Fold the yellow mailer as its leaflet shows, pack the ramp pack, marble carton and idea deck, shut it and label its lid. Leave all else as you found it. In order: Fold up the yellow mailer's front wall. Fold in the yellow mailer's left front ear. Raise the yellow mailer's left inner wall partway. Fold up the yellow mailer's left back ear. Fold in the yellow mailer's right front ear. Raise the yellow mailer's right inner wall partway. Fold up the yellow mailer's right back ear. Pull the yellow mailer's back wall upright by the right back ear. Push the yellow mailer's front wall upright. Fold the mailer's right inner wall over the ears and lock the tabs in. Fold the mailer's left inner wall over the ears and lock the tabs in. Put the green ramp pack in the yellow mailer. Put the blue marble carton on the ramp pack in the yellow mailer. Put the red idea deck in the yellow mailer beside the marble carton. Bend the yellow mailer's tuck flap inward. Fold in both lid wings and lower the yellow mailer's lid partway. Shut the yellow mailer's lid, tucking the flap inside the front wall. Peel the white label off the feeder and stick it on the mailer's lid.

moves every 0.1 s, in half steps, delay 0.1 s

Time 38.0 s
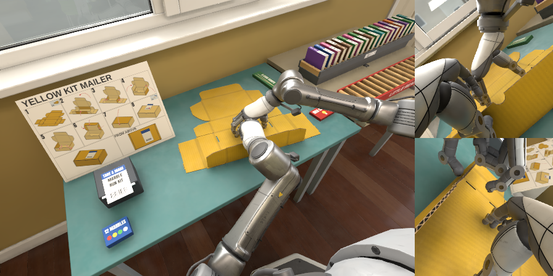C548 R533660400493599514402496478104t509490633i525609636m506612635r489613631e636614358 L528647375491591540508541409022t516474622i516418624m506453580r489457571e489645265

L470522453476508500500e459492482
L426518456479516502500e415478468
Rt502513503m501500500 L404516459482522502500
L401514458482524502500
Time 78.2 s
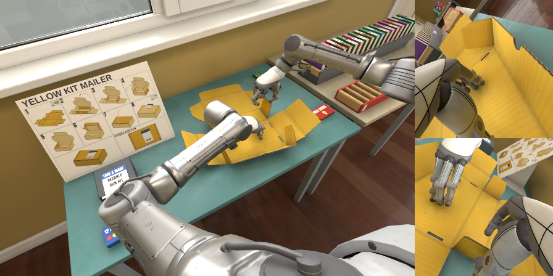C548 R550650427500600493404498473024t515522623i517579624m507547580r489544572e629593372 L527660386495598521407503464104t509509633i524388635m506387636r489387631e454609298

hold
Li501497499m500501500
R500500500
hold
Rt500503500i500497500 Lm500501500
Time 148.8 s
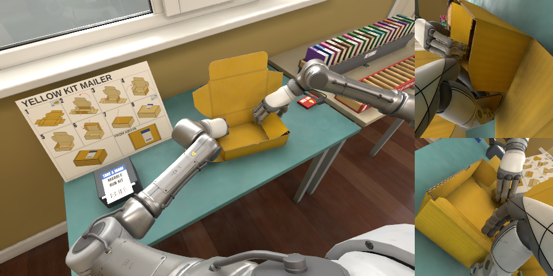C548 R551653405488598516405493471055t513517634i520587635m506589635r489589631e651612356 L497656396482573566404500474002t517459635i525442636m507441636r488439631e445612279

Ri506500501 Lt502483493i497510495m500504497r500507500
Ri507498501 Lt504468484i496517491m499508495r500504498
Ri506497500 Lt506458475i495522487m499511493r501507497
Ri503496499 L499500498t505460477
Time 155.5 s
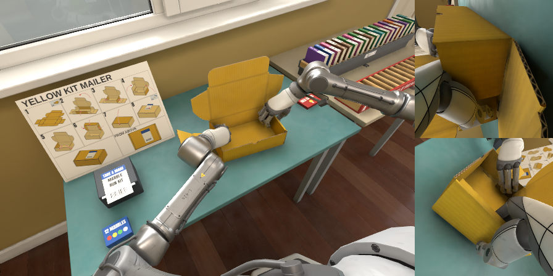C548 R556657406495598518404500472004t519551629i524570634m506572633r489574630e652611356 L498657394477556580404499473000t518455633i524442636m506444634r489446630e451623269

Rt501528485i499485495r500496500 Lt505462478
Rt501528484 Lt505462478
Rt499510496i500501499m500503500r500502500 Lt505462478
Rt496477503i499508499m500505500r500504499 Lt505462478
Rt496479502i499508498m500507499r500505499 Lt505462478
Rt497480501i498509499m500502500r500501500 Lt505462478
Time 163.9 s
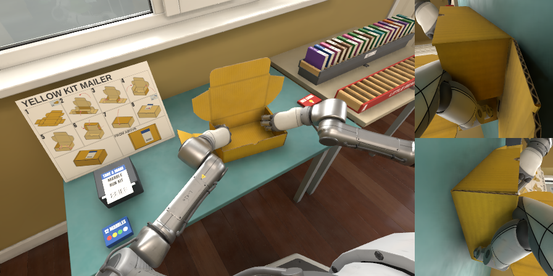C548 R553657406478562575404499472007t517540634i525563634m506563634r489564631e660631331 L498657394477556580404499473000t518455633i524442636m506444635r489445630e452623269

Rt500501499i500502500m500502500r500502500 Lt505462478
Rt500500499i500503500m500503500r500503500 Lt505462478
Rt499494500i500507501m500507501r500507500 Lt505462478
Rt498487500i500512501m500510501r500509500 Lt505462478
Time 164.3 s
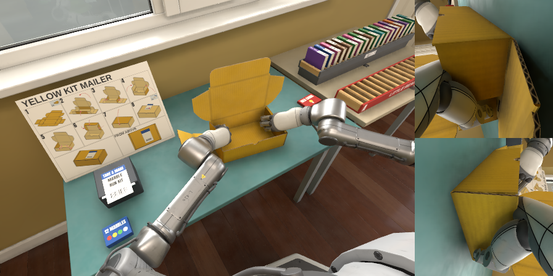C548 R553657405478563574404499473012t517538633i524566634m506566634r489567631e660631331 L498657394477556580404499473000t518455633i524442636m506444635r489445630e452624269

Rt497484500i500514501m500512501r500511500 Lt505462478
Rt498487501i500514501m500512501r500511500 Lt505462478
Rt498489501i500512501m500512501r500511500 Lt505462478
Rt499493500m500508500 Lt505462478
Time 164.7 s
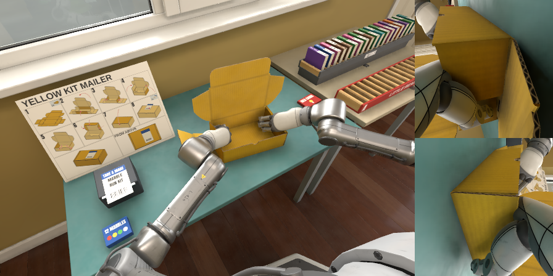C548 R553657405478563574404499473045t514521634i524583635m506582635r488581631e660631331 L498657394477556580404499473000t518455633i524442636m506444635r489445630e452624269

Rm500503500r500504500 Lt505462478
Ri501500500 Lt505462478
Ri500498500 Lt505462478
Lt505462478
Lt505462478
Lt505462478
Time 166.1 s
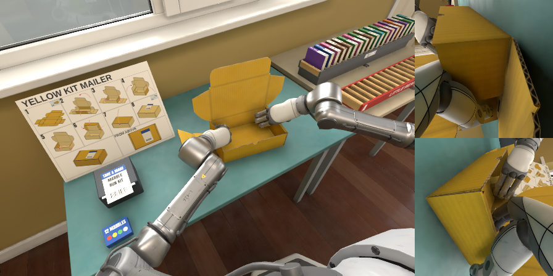C548 R551654406482579559404500472055t513516634i525586636m506587636r488586631e658624341 L498657394477556580404499473000t518455633i524441636m506444635r489445630e452624269

R490522500478500493500 Lt505462478
R496530498 Lt505462478
R499524498497500499500 Lt505462478
R500512500 Lt505462478
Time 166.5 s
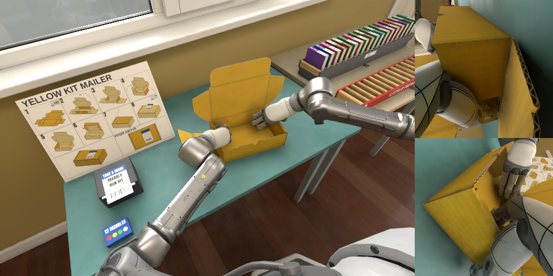C548 R549658405486586548404500472054t513516634i524585635m506587636r488586631e654621347 L498657394477556580404499473000t518455633i524441636m506444635r489445630e452624268

Ri502501500 Lt505462478
Lt505462478
R501510502 Lt504469484i496522490m500509495r500503499
Ri502502500 L496522501t501487495i499509497m500503498r500501500
Ri503502501 L494518502517502503500t500501500i499500500m499500500r500499500
Li499500500m499500500
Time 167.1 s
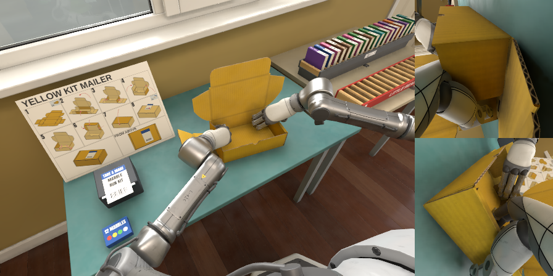C548 R549658405485586548404499472054t513516634i524585635m506587636r488586631e655621347 L498657394477556580404499473000t518455633i525441636m506443635r488445631e452624269

Ri503502501 L496514501i499500500m500499500
L497512499t500500499i500499500r500499500
Ri503503500 L498508497513502501500t500501499i500498499m500497499r500497500
L497488492501502497500t499506500i500493499m500494500r500492500
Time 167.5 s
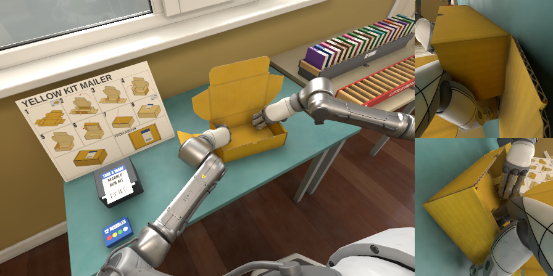C548 R549658405485587548404498472054t513516634i525585635m506587636r488586631e655621347 L498657394477554581404499473002t517458633i524439637m506442635r488444630e452624268

L499464484486500493500t498511501i500491499m500490501r500490500e471466510
L499442481474500491500t498514501i500490500m501489501r500489501e456446525
Ri502504501 L501436480469500490500t498512501i500491500m501489501r500488501e452432535
L498434479465498488500t498510500i501490500m500489500r500488501
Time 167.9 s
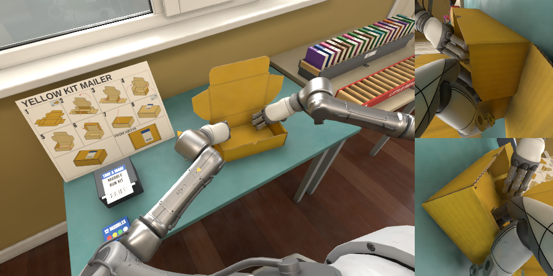C548 R549658405485587548404499472054t513516634i525585635m506587636r488586631e655621347 L497651392479564574404500473022t515469634i524430636m506431635r488433631e447617271

L494432477462498487500t498509500i501490500m500489500r500488500
Ri502504501 L486426473463500484500t498510500i500490500m500489500r500488500
L475422471465500480500t498511500i500490500m500489500r500489500
Ri502505501 L457424469467500476500t499509500i500491500m500491500r500491500
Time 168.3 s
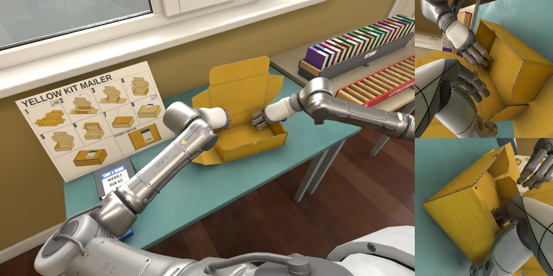C548 R549658405485587548404499472054t513516634i525585635m506587636r488586631e655621347 L496638386485582555404502472048t513481634i525417636m506417636r488417631e436600278

L440432466469500475500t499505500e459420487
L420454465475500474500e466442468
L401478466481502472500e472464456
Ri503505501 L390498466487502470500
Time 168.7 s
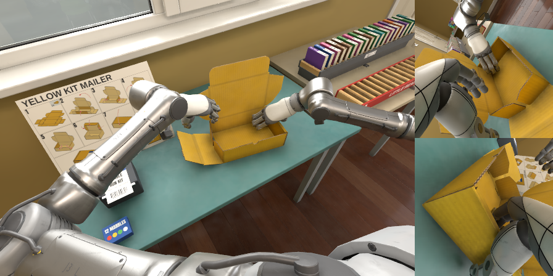C548 R549658405485587548404498472054t513516634i525585635m506587636r488586631e655620347 L485625378500593537405512470066t512490634i525409636m506408636r488408631e427584274

L389506469491502472500
Ri503506501 L393524474494502473500
L399544479498502472500
L416570487504502473500
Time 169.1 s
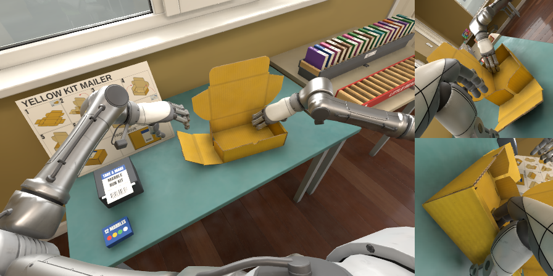C548 R549658405485587548404499472054t513516634i525585636m506587636r488586631e655621347 L466626372517593531408527470066t512490634i525408636m506408636r488408631e425584266

L435584493509502477500
L464564498507500486500
Ri503507500
hold
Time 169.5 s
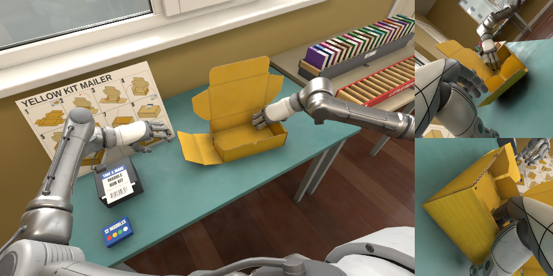C548 R549658405485587548404499472054t513516634i525585636m506587636r488586631e655621347 L450641370536587535415546473066t512490634i525408636m506408636r488408631e430595267

L502498499
Ri503507501 L500502500
L504526502500502500500e507506514
L508554504500504500500
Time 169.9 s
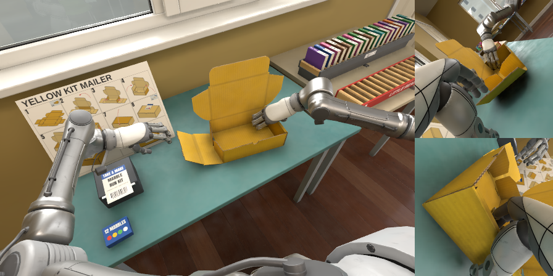C548 R549658405485587548404499472055t513516634i525585635m506587636r488586631e655621347 L449641370535587535415545473066t512490634i525408636m506408636r488408631e430595266

Ri503508500 L517562508
L526554509500504500500
L538528513502504499500
L549500515502506496500
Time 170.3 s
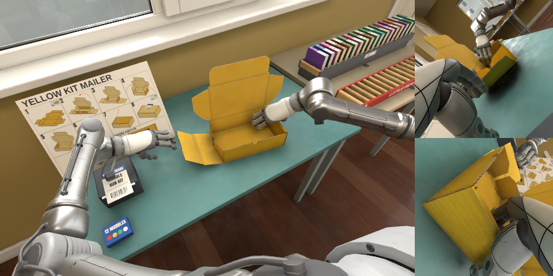C548 R549658405485587548404499472055t513516634i525585635m506587636r488586631e655621347 L452653372537587534415546475066t512490634i525408636m506408636r488408631e434600271

L552474516505506487500
L553460517507508478500
L553458517509508477500e516510523
Ri503508501 L554460519509508477500e518510526
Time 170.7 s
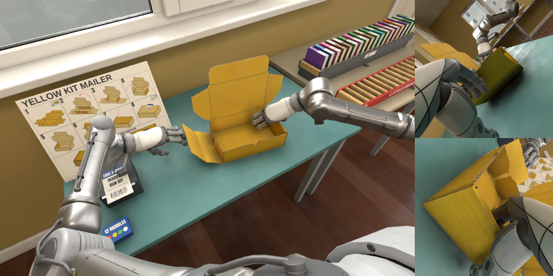C548 R549658405485587548404499472055t513516634i525586635m506587636r488586631e655621347 L463649375546582535418554481066t512490634i525408636m506408636r488408631e436603274

L558466518509510477500e523514530
L562470520507510478500
L565478524506510481500
L567484524506510484500m500500499
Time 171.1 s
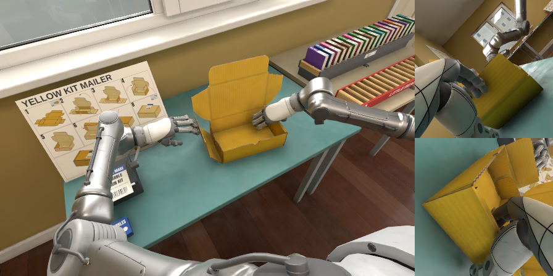C548 R549658405485587548404499472055t513516634i525586635m506587636r488586631e655620347 L475641379560571536427567489066t512490634i525408636m506408636r488408631e441606279

L568492521504508488500
L568498521503506491500
Ri502509501 L567504520503504493500e525514526
L563508518500502500500m500500501
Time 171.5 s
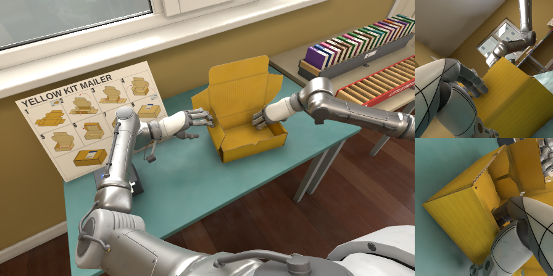C548 R549658405485587548404499472055t513516634i525586635m506587636r488586631e655620347 L490639384569564534433574496065t512490634i525409636m506409635r488408631e447610286

L555514513495498513500i500498500
Ri503509500 L543522510492494527500i500498499
L528520505492492534500
L519514504490492536500
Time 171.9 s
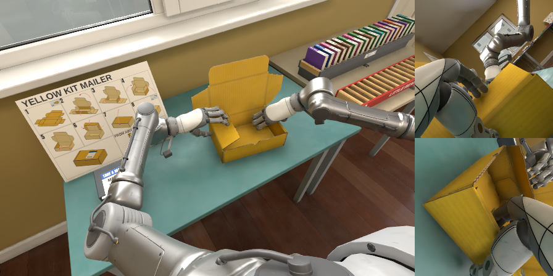C548 R550658405485587548404498472055t513516634i524586636m506587636r488586631e655621347 L501643387563570532427568493066t512490634i525408635m506408636r488408631e449611288

L515512504490492536500
L513512505490492536500t500498500e476458511
L509508503494494523500i500501501
hold
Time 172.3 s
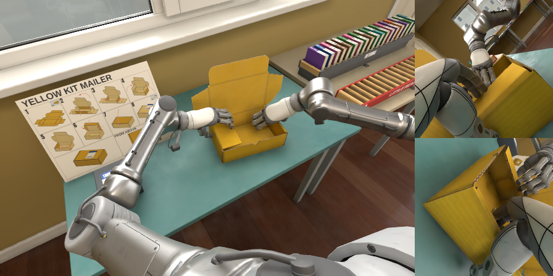C548 R550658405485587548404499472055t513516634i525586635m506587636r488586631e655621347 L503646388541586530413547485068t512492634i525407635m506408636r488408631e443604288

Lt501497500
Ri504509500 L502500499500500500500i500502500m500501499r500502500
Lt500492500i500505500m500503499r500506500
Lt500492500
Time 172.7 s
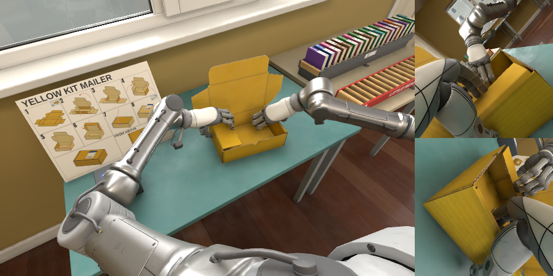C548 R550658405485587548404499472055t513516634i525586635m506587636r488586631e655621347 L504646388537588529411543483067t512491634i525408635m506409635r488409631e442602289

Lt500492500
L500502500499500506500t500492500
Ri503508501 L501508502496498515500t500492500
L502512503494494526500t500493500
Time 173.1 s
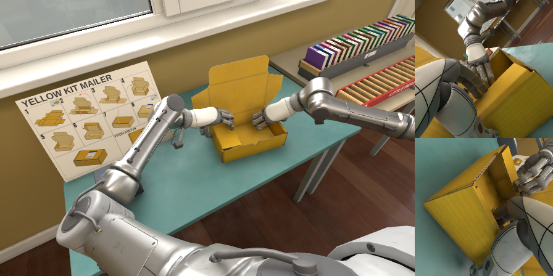C548 R550658405485587548404499472055t513516634i525586635m506587636r488586631e655621347 L503647388535589529410541483064t512490634i525409635m506411635r488414631e442601289

L504518502493492532500t500495500i499504500
L503520501491494530500t500494499i499506499m500503500r500503500
L500520500492496524500t500494499
L498518501495496518500t500494499i500505500m500504500r500504500
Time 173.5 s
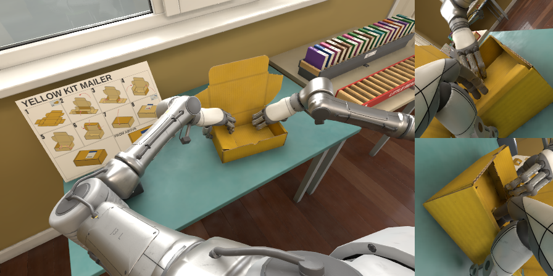C548 R550658405485586548404499472055t513516634i525586635m506587636r488586631e655621347 L503651389514596524405520477056t513485634i524413635m506413635r488415631e441596292

L496514501497496514500t499495500i500504500m500503500r500504500
L494512499498498511500t499495500i500504500m500503500
L494512499498498511500t499495500i500504500m500503500r500503500
L496512498498498511500t498496500i500504500m500503500r500503500
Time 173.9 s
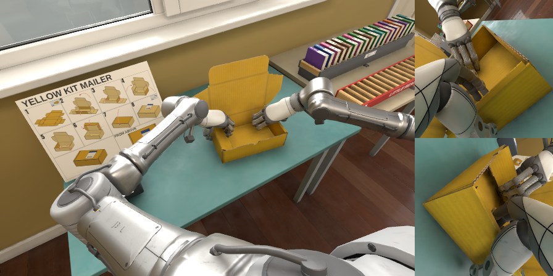C548 R550658405485587548404498472055t513516634i525586635m506587636r488586631e655621347 L502654389505597522404510474047t514480634i525417635m506417635r489420632e441594294

L494510499497498509500t498496499i500504500m500503500r500503500
L492508498497498509500t500495499i500504500m500503500r500503500
L491506497t500496499i500504500m500503500r500503500
L491504497499498506500t500497500i500504500
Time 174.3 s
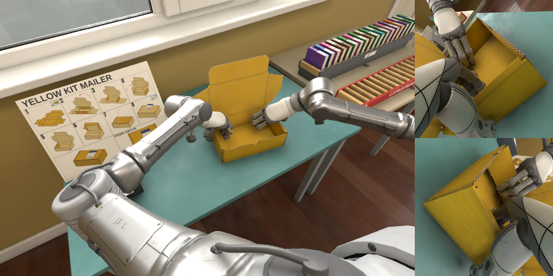C548 R550658405485587548404498472055t513516634i525586635m506587636r488586631e655621347 L500656388497598520404503473038t514475633i525421635m506421635r489424631e442594295

L491504497t500498500i500504500m500502500r500502500
L493504497499500503500t500498500i500505500m500503500r500502500
Lt500498500r500502500
Lt500497500i499505499m500503500r500503500
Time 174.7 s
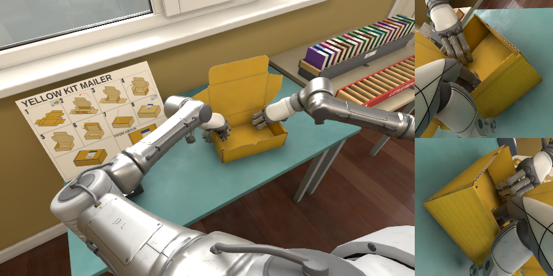C548 R550658405485587548404498472055t513516634i525587635m506587636r488586631e655621347 L499657388495598519404501472033t515472633i525423635m506424635r489426632e441594295

R500500500500500500500 Lt500495500i499506499m500503500r500503500
Lt500494499i499506499m500504499
R499500498i502503500 Lt500493499i500506499m500504499r500503500
Ri500501500 Lt500491498i500506499m500504499
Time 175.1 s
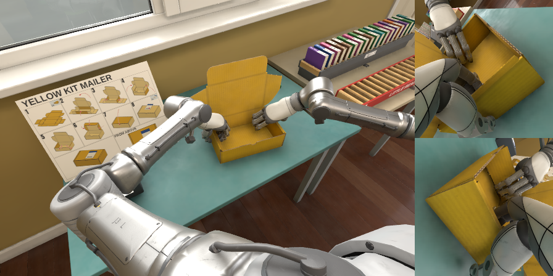C548 R550658406484587547404497472058t513516634i527592636m506587636r488586631e655621347 L498657388495598519404501472027t515470633i524427635m506427635r489429632e441593295

Ri500500501 Lt500490498i500506499m500503500r500502500
Ri500499500 Lt501488497i500506499m500503500r500502500
R501504497i500498500 L504500499t501487497i499507499m500504500r500502500
R501512497502500496500 L506504498498500501500t501486496i499508498m500504499r500503500
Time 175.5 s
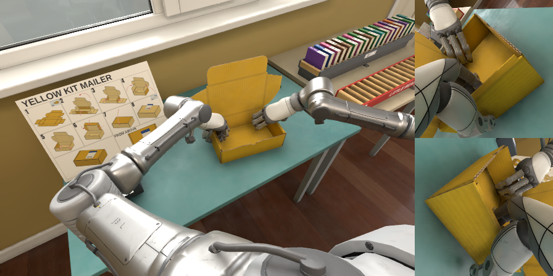C548 R549658405484587547404498472057t513516634i526590636m506587636r488586631e655621347 L498657388495598519404501472023t516468633i525429635m506429635r489431632e441593295

R501514497503500493500i500499500 L506504498t501485496i499509498m500505499r500504499
Ri501499500 Lt501483495i499509498r500504498
Ri501499500 Lt501481495i499509498m500505499r500504499
R503514501i502499500 Lt501480494r500502499
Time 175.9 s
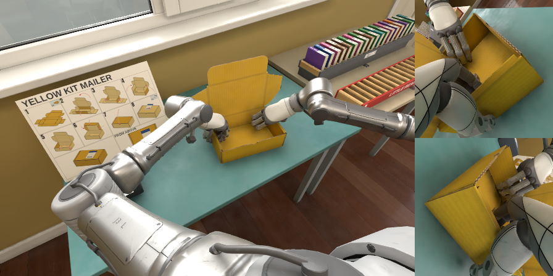C548 R549658405485586548404499472056t513516634i524587635m506587636r488586631e655621347 L498657388494598519404500472020t516468633i524431635m506432635r489434631e442593296

Ri502499500 Lt501479493i499509497m500504498
Lt501478493i499510497r500503499
Ri503499500 L504502499t501485496i499507498m500503499r500502500
Ri503499501 L503500501504500499500t500496499i500502500m500501500r500501500
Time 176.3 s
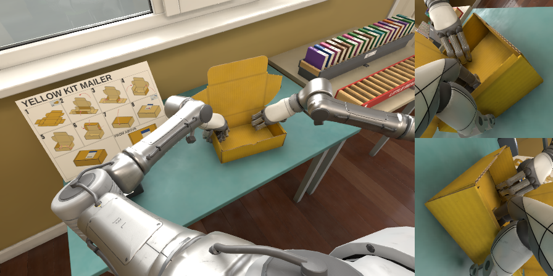C548 R549658405485586548404499472055t513515634i524587635m506587636r488586631e655621347 L498657388494598519404500472019t516467633i524432635m507432635r489434631e442593296

Ri503498501 L499496503508500502500t500501500i500499500m500499500r500499500
L495494503511500502500i500499500m500499500
L492494506512500504500t500501500i500499500m500499500r500499500
Ri504497501 L492494503522500507500m500499500r500499500
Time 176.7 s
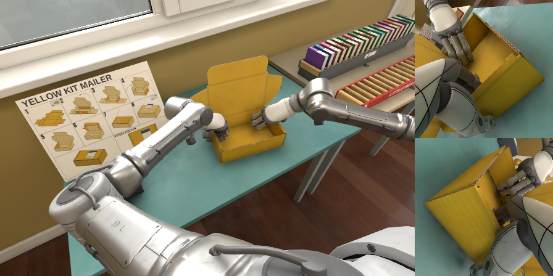C548 R549658405485586548404499472056t513515634i524587635m506587636r488586631e655621347 L498656388493597524404500472024t515469634i525429636m507430635r489433632e441594294

L494496499530500509500r500499500
L497498495534500511500
Ri503497500 L499498496536500510500i499502499
L499498496537500511500
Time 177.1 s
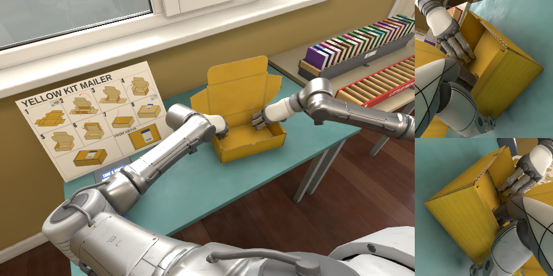C548 R549658405485586548404498472055t513515634i525587636m506587636r488586631e655621347 L497655389487589544404500473026t515470634i525427636m507429635r488432632e439598287

Ri503497500 L499498496537500511500i499503499
L501500494538500510500i500504499
L501500494538500510500
L501502494537500511500i500505499
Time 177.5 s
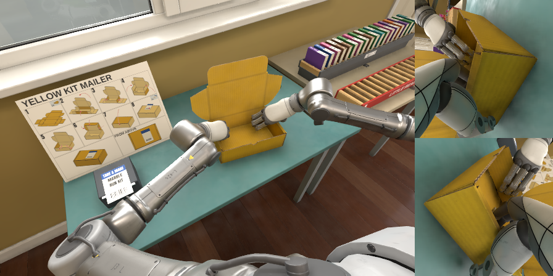C548 R549658405485586548404498472055t513515634i525587636m506587636r488586631e655621347 L497654389482574565404500473026t515470634i524427635m507429635r488431632e440608277

Ri504496500 L502502496534498511500
L501502497521498505500
L499500498508500502500i499505499
Ri503496500
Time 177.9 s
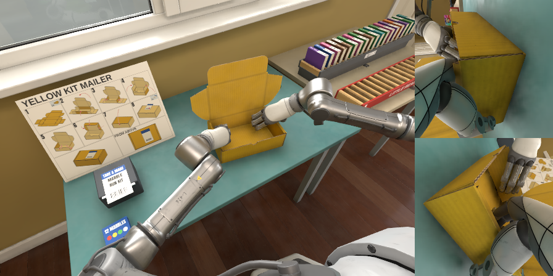C548 R549658405485586548404498472055t513515634i525587635m506587636r488586631e655621347 L497654389478559577404500472025t515470634i524428635m507429635r488431632e446619267

Li499505498
Li500502499m500502500r500503500
L500500500t500497501i501500500m500505500r500506500
Li501498501
Lt501496500m500501500r500506500
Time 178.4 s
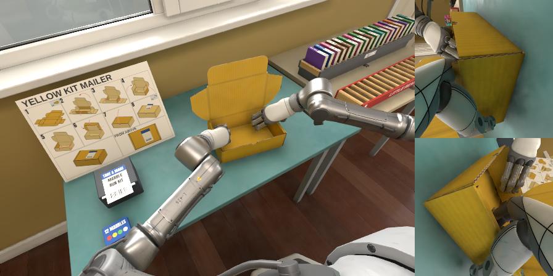C548 R549658405485586548404498472055t513515634i525587635m506587636r488586631e655621347 L497654389478559578404500472024t515469634i524427635m507431635r489434632e446619266

Lt501495500m500500499r500506500
Lt501495500r500501499
Ri503495500 Lt500501500i500502500m500501500r500498499
Lt501484494i499511497m500506498r500497499
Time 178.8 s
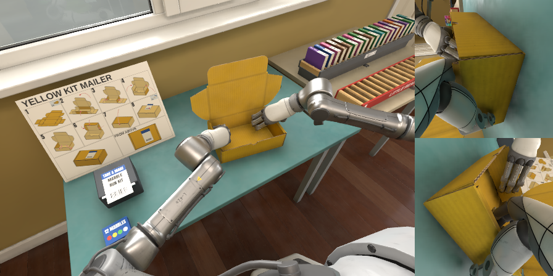C548 R549658405485586548404498472055t513515634i525587635m506587636r488586631e655621347 L497654389478559578404500472021t516465635i525425636m507431635r488438632e446619267

Lt503469487i498520494m499511496
Ri502495500 L500500500t505461480i497524491m499514494r500500499
Lt504463481r500504499
Lt504464481i498521492m500513495r500505498
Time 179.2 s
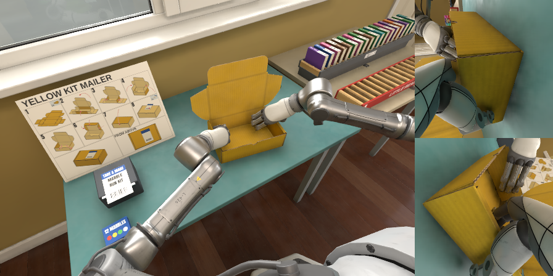C548 R549658405485586548404498472055t513515634i525586635m506587636r488586631e655621347 L496654389478559578404500472012t517460633i524431635m506433635r488436631e446619266

Lt504465481m500513494
Lt504465481r500505498
Lt503465481
Ri503496501 L504500499t503465481
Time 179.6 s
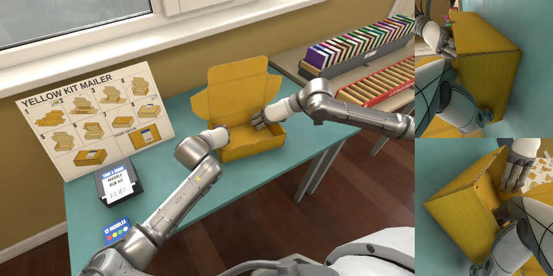C548 R549658405485586548404499472055t513515634i525586635m506587636r488586631e655621347 L496654389478559578404500472011t517459633i524432634m507434635r488437631e446619267

Lt503465481
Lt503465481
Lt503465481
Lt503465481
Lt503465482
Ri503497500 Lt502468484i498518494m499512495r501504499
Lt501473487i499515495m499510496r501503499
Lt500476490i499512496m499509496
Lt500479491i499511496
L504504499t499480492i499509497m499508497r500502499
L504508499t499481493m499507497
L503514501t499482494i499508498
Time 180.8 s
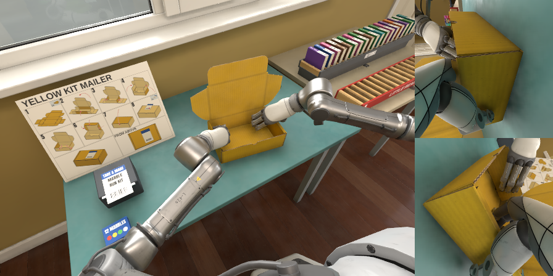C548 R549658405485586548404498472055t513515634i525586636m506587636r488586631e655621347 L496654389478559578404500472012t517461633i525432635m507434635r489437631e446619267

L503522501501500502500t499483494i499507498m500506498r500501500
L502526499t499482493i499506498m500505498
L502530499t502482494i499507498
L500536500t501482494m500503499
